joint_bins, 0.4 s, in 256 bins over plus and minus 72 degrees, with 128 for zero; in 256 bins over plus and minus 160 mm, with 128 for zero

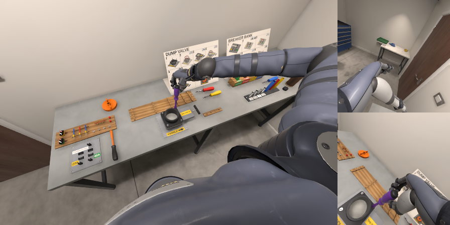R joints 89 67 -109 117 48 -41 55, 521 -243 1127, 6 7 -100, 95 29 8, 20, tips 12 29 123, 25 65 125, 6 63 125, -11 43 56, -22 42 51. L joints -1 139 22 138 -97 103 14, 396 404 1464, 74 40 -54, 48 -88 0, 96, tips 15 12 123, 21 -106 124, 4 -106 125, -13 -107 122, -28 -104 102. Torso joints 915. Base. Head -22 57. Camera 112 -26 1613, 50 -21 -84, -38 -92 0

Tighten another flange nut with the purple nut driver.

117 108 140 133 109 62 205 13 129 128 128 128 128 128 128 128 128 128 128 128 128 128 128 127 128 128 129 127 128 129 255 128 128 128 128 128 128 128 128 128 128 128 128 128 128 128 131 128 128 128 128 128
